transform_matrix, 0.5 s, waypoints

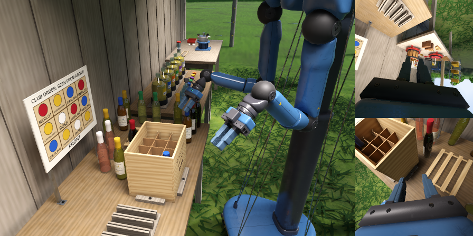R 492 -232 281, 62 35 -71, 48 -88 -1, 44. L 443 391 453, 71 34 -62, -43 90 -1, 20. Base. Camera 623 1078 922, -6 -88 -47, -100 8 -2
right matrix: 0.621 0.484 0.617 0.492 0.338 -0.875 0.347 -0.232 0.708 -0.007 -0.707 0.281; gripper: 0.044
left matrix: -0.560 -0.434 0.706 0.443 -0.274 0.901 0.336 0.391 -0.782 -0.005 -0.623 0.453; gripper: 0.020
base: 0.000 0.000 0.000

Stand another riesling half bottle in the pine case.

right matrix: 0.675 0.319 0.665 0.466 0.225 -0.948 0.226 -0.320 0.703 -0.003 -0.711 0.278
